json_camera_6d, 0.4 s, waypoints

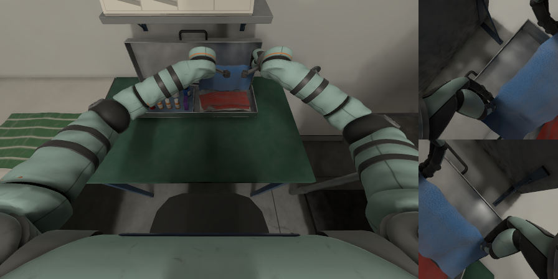R 176 -297 579, 0 7 100, 0 -100 7, 0, tips 14 37 102, 14 49 105, 4 46 104. L -8 -298 581, -1 7 100, 0 100 -7, 0, tips 14 -37 102, 18 -46 104, 3 -49 105. Base. Head 0 54. Camera 546, 0 -47 -88
{"right": {"position": [0.176, -0.297, 0.579], "rotation": [-1.000, 0.004, -0.004, -0.004, -0.997, 0.073], "gripper": 0.000, "thumb": [0.014, 0.037, 0.102], "index": [0.014, 0.049, 0.105], "middle": [0.004, 0.046, 0.104]}, "left": {"position": [-0.008, -0.298, 0.581], "rotation": [1.000, -0.003, 0.006, 0.004, 0.997, -0.074], "gripper": 0.000, "thumb": [0.014, -0.037, 0.102], "index": [0.018, -0.046, 0.104], "middle": [0.003, -0.049, 0.105]}, "base": [0.000, 0.000, 0.000], "head": [0.001, 0.950]}

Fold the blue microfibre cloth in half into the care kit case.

{"right": {"position": [0.176, -0.318, 0.603], "rotation": [-1.000, 0.003, -0.004, -0.004, -0.998, 0.069], "gripper": 0.000, "thumb": [0.016, 0.056, 0.093], "index": [0.016, 0.032, 0.098], "middle": [0.004, 0.041, 0.101]}, "left": {"position": [-0.008, -0.319, 0.604], "rotation": [1.000, -0.003, 0.003, 0.003, 0.998, -0.070], "gripper": 0.000, "thumb": [0.016, -0.057, 0.092], "index": [0.017, -0.032, 0.098], "middle": [0.003, -0.042, 0.101]}, "base": [0.000, 0.000, 0.000], "head": [0.002, 0.950]}
